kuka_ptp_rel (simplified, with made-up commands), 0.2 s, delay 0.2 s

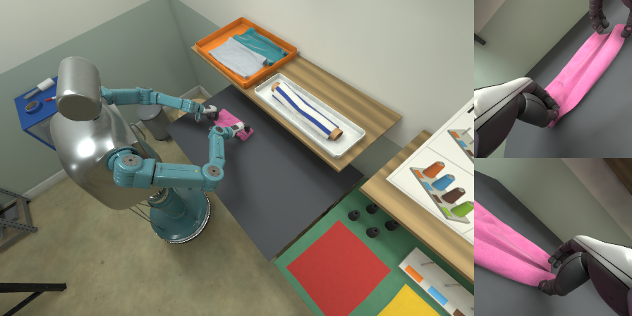R joints 61 30 -82 88 5 -58 81, 602 -136 30, 28 0 -96, 96 -1 28, 40, tips 15 19 125, 21 74 126, 4 74 126. L joints 53 22 -70 90 15 -71 66, 545 79 15, 3 -1 -100, -100 1 -3, 0, tips 14 -49 121, 20 -56 125, 4 -54 124. Torso joints 303. Base. Camera 230 -808 1073, 21 47 -86, 79 -60 -13

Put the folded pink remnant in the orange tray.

R: PTP_REL {A1 0.52, A2 -1.14, A3 0.29, A4 -2.67, A5 0.72, A6 1.40, A7 -0.88}
R: GRIP(40.2)
